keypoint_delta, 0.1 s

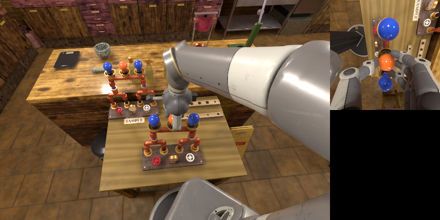R 40 524 320, 0 100 0, -3 0 100, 41, tips 0 -28 175, 30 22 176, 0 36 179, -30 19 176. Base. Head 32 55. Camera 922, 0 82 57, 100 0 0

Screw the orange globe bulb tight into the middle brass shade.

R499500500486500517514500484t500504499i500504501m500489498r500504501 B500500500 E499500
